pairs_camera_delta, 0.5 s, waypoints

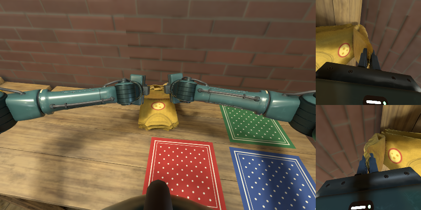R 54 -84 643, -18 -20 96, 11 97 22, 7. L -60 -78 630, 18 -20 96, 10 -97 -22, 9. Base. Head 0 42. Camera 1361, 0 -74 -67

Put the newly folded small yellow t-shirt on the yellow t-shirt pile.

R: position x=+0 y=+71 z=-4 rotation rx=+5.3 ry=-0.9 rz=+0.6 grip=-3 | L: position x=+0 y=+72 z=-2 rotation rx=+5.5 ry=+1.0 rz=-0.8 grip=-1 | base forward=+0 left=+0 turn_left=+0.0 | head pan=+0.0 tilt=+0.2
